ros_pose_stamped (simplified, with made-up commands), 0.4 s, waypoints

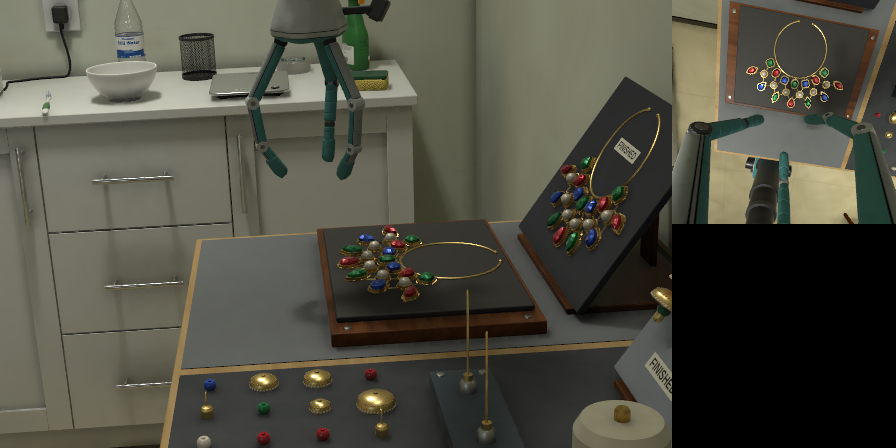R 521 13 149, 1 1 -100, -28 -96 -1, 70, tips 0 -41 199, 36 21 199, -36 20 200. Base. Camera 569 -1212 489, -2 95 -32, 100 1 -4
pose: {position: {x: 0.5211, y: 0.0135, z: 0.1492}, orientation: {x: -0.990, y: 0.144, z: -0.004, w: 0.003}}
gripper: {position: 0.0697}
thumb: {thumb_x: 0.0000, thumb_y: -0.0413, thumb_z: 0.1992}
index: {index_x: 0.0360, index_y: 0.0207, index_z: 0.1993}
middle: {middle_x: -0.0355, middle_y: 0.0202, middle_z: 0.1998}
base: {forward: 0.0000, left: 0.0000, turn_left: 0.000}

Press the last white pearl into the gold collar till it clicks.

pose: {position: {x: 0.5028, y: -0.0009, z: 0.1578}, orientation: {x: -0.974, y: 0.227, z: 0.002, w: 0.001}}
index: {index_x: 0.0362, index_y: 0.0209, index_z: 0.2001}
middle: {middle_x: -0.0356, middle_y: 0.0202, middle_z: 0.1998}
base: {forward: -0.0002, left: 0.0001, turn_left: 0.000}
